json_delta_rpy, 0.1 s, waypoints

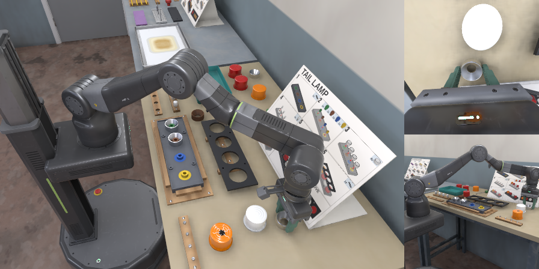R 571 -528 20, 0 0 -100, 0 100 0, 52. Base. Camera 236 -891 760, 18 70 -69, 97 -25 0

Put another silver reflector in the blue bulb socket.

{"arm": {"position": {"x": 0.7, "y": -0.5, "z": -0.5}, "rotation": {"roll": -0.2, "pitch": -0.2, "yaw": -0.4}, "grip": 0.41}, "base": {"forward": 0.6, "left": 0.3, "turn_left": 0.0}}
